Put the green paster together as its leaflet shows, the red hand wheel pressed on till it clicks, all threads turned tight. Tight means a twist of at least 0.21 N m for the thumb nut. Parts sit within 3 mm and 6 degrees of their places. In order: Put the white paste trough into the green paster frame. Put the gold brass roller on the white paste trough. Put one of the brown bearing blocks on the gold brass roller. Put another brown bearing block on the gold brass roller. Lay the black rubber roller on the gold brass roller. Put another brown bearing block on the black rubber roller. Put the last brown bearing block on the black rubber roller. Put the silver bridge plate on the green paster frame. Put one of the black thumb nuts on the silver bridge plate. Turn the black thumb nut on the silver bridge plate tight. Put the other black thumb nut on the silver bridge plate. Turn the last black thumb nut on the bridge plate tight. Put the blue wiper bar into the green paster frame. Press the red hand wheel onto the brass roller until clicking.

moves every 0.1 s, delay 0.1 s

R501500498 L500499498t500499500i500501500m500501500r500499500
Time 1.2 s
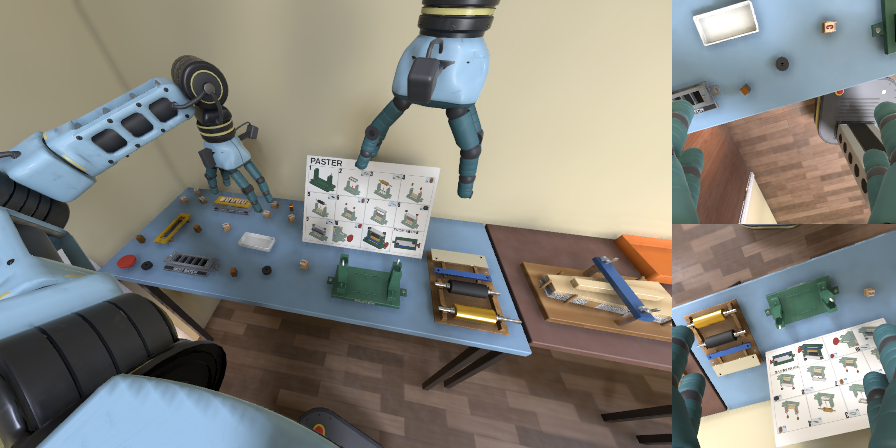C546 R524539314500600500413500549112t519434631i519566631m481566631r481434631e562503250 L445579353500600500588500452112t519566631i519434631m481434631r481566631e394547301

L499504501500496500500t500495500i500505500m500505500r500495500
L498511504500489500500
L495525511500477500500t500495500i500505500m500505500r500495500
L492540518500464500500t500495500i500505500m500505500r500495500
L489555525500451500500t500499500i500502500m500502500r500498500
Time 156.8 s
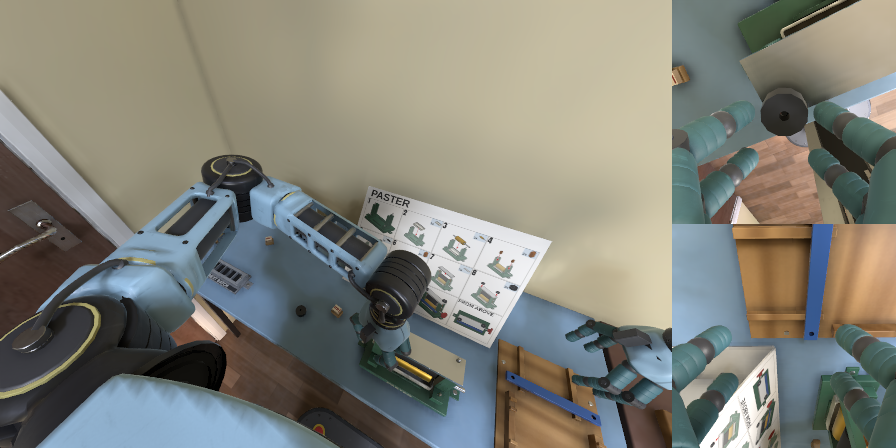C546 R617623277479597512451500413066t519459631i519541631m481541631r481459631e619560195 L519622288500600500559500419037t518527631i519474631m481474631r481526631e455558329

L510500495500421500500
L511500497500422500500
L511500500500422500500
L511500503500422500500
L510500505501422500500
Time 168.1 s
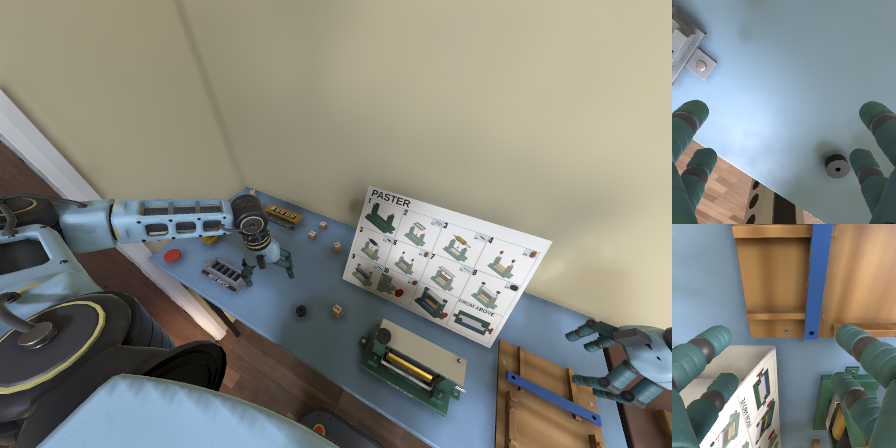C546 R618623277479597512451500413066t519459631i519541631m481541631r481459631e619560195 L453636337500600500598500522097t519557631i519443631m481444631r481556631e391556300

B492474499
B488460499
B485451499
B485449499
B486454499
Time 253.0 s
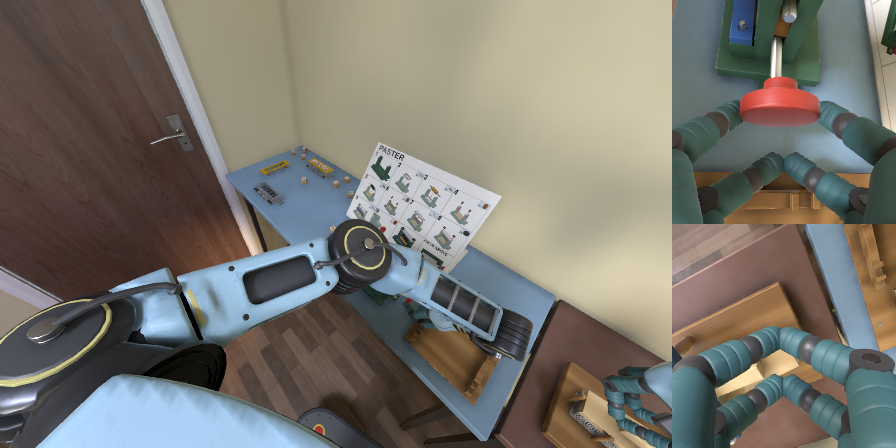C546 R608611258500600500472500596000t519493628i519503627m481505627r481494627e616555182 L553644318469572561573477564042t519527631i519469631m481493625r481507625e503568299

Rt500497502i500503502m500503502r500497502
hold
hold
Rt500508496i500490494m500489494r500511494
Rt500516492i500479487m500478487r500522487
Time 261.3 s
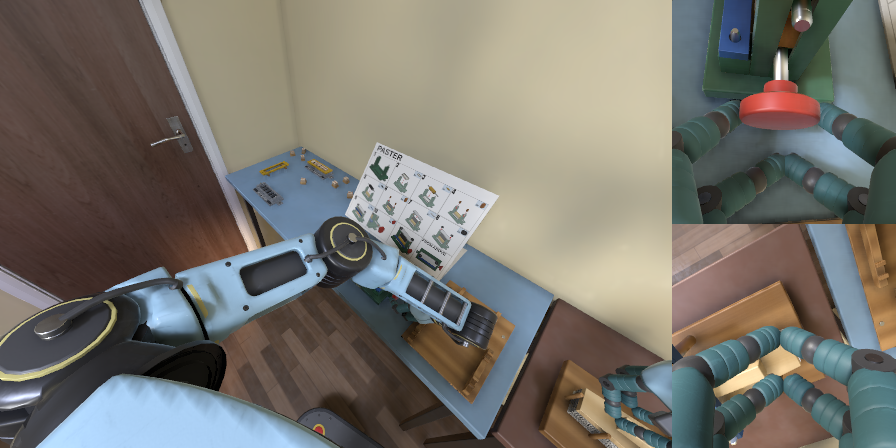C546 R607611259500600500472500596000t519491629i519505628m481507628r481493628e614556183 L546650326470572562574476563041t518526631i519469631m481496624r481506624e496572306

Rt500510496i500486492m500485492r500515492
Rt500503499i500495498m500495498r500506498 Lt501463482i500554468m500522484r500477484
Rt500497502i500503502m500503502r500497502 L493500506t501468486i500548476m500516490r500484490
L497500502t501472489i500543481m500511494r500488494
Ri500503501 L499500499t501474491i500540484m500508496r500492496
Rt500503499i500497498m500496498r500504498 L500500498t501476492i500537486m500506497r500494497
Rt500512494i500484491m500484491r500517491 L500499497t501477492i500535487m500504497r500495497
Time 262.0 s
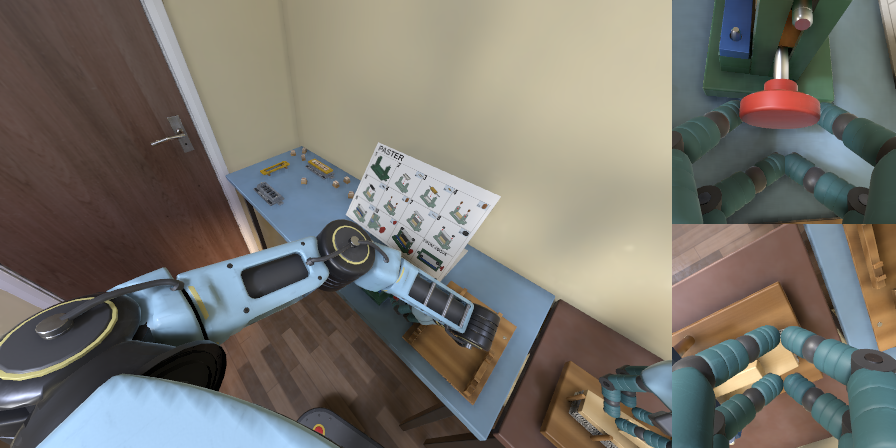C546 R608611258500600500472500596000t519490630i519506629m481507629r481492629e615556183 L547650325470572562574476563042t518526631i519469631m481495625r481506625e498572304

Rt500519489i500474483m500475483r500526483 L501499497t500478493i500533489m500503498r500496498
Rt500514492i500480487m500480487r500520487 L501499496i500532490m500502499r500497499
Rt500507497i500489494m500489494r500511494 L501499496r500498499
Rt500500501i500499499m500499499r500501499 L501499495t500479494i500532490m500502499
Rt500497501i500503501m500503501r500497501
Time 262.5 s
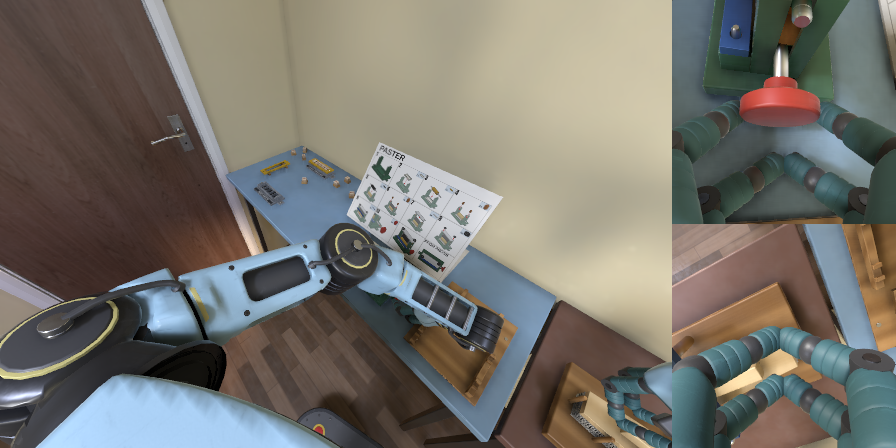C546 R608611258500600500472500596000t519493629i519503627m481505628r481494628e616555181 L549650323470572562574476563042t518526631i519469632m481494625r481507625e499573302

Rm500503501r500497501
Ri500502501 Li500530490m500501499r500499499
Rt500508496i500490495m500490495r500510495 Lt500480494i500529491m500501500
Rt500516492i500479487m500478487r500522487 Lt500481494m500499500r500501500
Rt500518491i500475484m500475484r500525484 Li501528491
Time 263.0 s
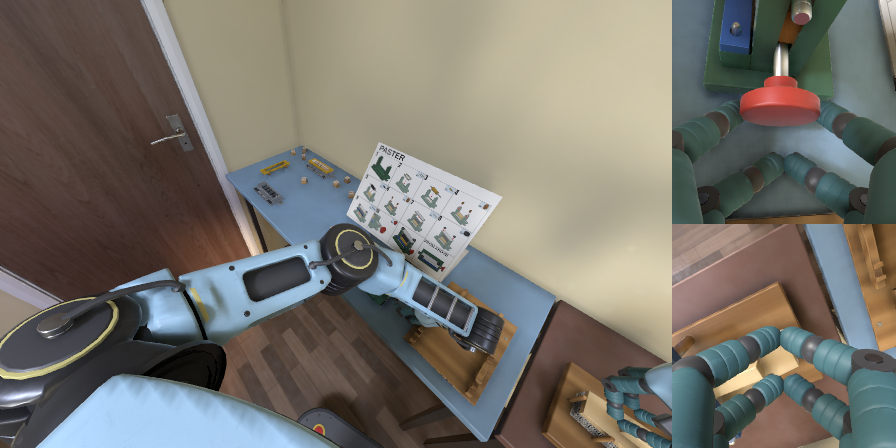C546 R609611258500600500472500596000t519492629i519504627m481506628r481494628e616555181 L549650323470572562574476563042t519526631i519469632m481493625r481507625e500573301

Rt500510496i500485492m500485492r500515492 Li501529491m500501500
Rt500503499i500494498m500494498r500506498 Lt500480494i501530491r500498500
Rt500497502i500503502m500503502r500497502 Lt500479493i501531490m500503499r500497499
Rt500497501i500503501m500503501 Lt500484496i501524494m500502499
Rt500488503i500513503m500513503r500488503 L499499498t500495499i500508499m500501500r500500499
Rt500473503i500530504m500530504r500471504 L499499499t500501500i500499500m500498500r500502500
Rt500464501i500540502m500539502r500461502 Lt500503500i500497500m500496501r500504501
Rt500472499m500532500r500468500 L500498498t500505500i500495500m500494501r500506501
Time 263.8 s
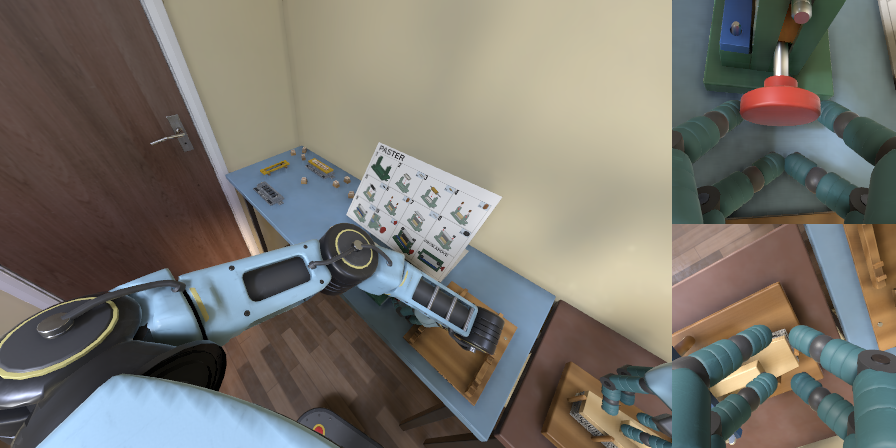C546 R608611258500600500472500596020t519480632i519516631m481517631r481483631e616555181 L549650323470572562574476563044t519528631i519467632m481493625r481508625e499573302

Rt500485498m500518498r500481498 L502491492t500517499i500484499m500473504r500526504
Rr500493499 L505483486t500517499i500483499m500468505r500531505
Rt500499499i500502499m500502499r500498499 L508474480t499512500i500490499m500471504r500528504
Rt500501500r500501500 L509466475i500499500m500482502r500517502
Rm500499500 L511456469501500500500r500509500
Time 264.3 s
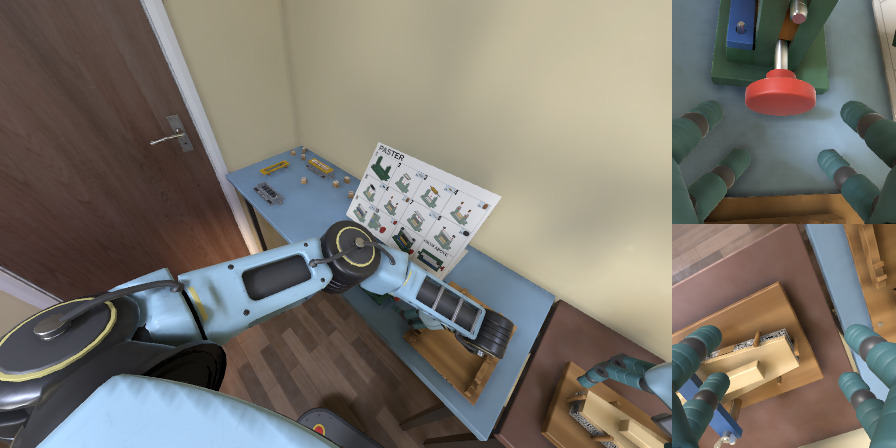C546 R608611258500600500472500596079t519452631i519547631m481548631r481452632e616555182 L550646320470572562574476563077t519545631i519452631m481464631r481536631e500571301

Rr500501500 L511447465m500495500
L508442465t500499500i500501500
Rm500499500 L503443467
Rt500501500i500499500m500499500r500501500 L499451473500500500500
L497462480
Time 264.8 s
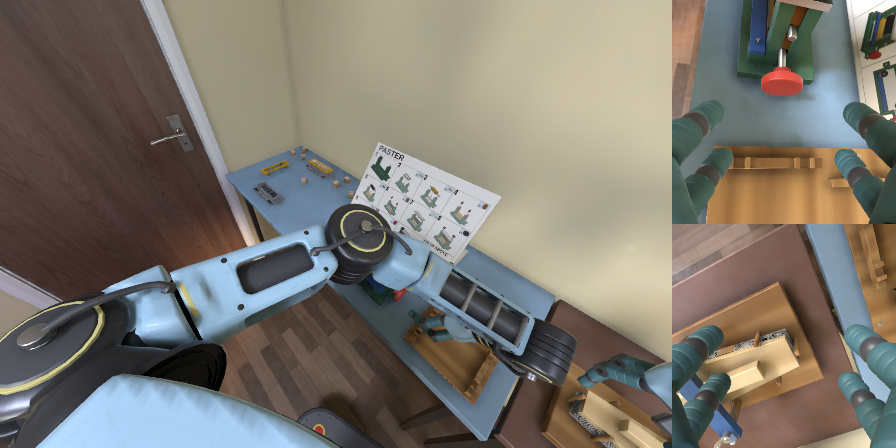C546 R608611258500600500472500596077t519453631i519547631m481547631r481453631e616555182 L554626307471572563574475563076t518546631i519454631m481455631r481545631e503561300

Rm500499500 L496476488
hold
Le502495498
hold
hold
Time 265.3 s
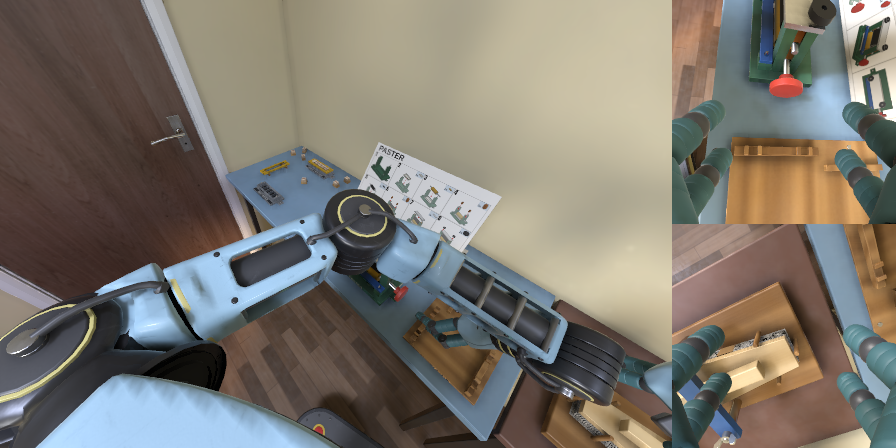C546 R608611258500600500472500596076t519454631i519546631m481546631r481454631e616555182 L554616302471572563574475563075t518546631i519454631m481455631r481545631e504556301

hold
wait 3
R498499500
R497499500
hold
hold
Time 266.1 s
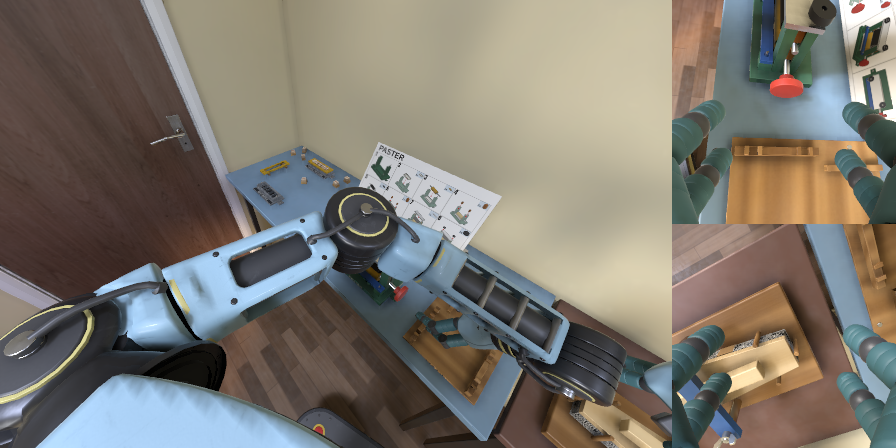C546 R608611258500600500472500596076t519454631i519546631m481546631r481454631e616555182 L553616302470572563574475563075t518546631i519454631m481455631r481545631e504555301

hold
hold
hold
hold
hold
